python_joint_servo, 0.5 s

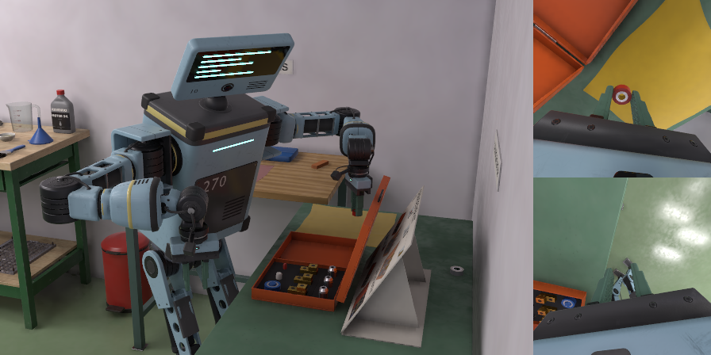R joints 105 77 -90 121 90 -89 -101, 378 -378 1007, 0 0 -100, -57 -82 0, 31. L joints 95 77 -84 130 85 -88 107, 349 348 981, 1 1 -100, -82 57 0, 31. Torso joints 479. Base. Camera 1430 -1284 1739, -64 70 -32, 74 67 0
right.servo_j([1.838, 1.351, -1.562, 2.119, 1.563, -1.561, -1.761])
right.gripper.move(0.031)
left.servo_j([1.663, 1.347, -1.460, 2.261, 1.475, -1.543, 1.876])
left.gripper.move(0.031)
torso.move(0.479)
base.move(0.000, 0.000, 0.000)

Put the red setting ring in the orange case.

right.servo_j([1.840, 1.353, -1.560, 2.121, 1.565, -1.562, -1.762])
left.servo_j([1.683, 0.920, -1.487, 2.336, 1.443, -1.607, 2.035])
left.gripper.move(0.023)
torso.move(0.478)
